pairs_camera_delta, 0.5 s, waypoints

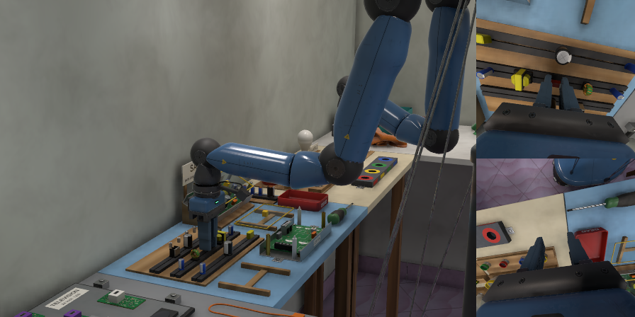R 326 12 2128, 1 97 24, -42 22 -88, 45. L -72 205 1718, 1 97 24, -44 22 -87, 19. Base. Camera 650, -1 -97 -24

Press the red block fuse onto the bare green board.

R: position x=+0 y=+1 z=+0 rotation rx=+0.0 ry=+0.5 rz=+0.1 | L: position x=+40 y=-49 z=-12 rotation rx=-0.1 ry=-0.6 rz=-0.3 grip=-19 | base forward=+0 left=+0 turn_left=+0.0
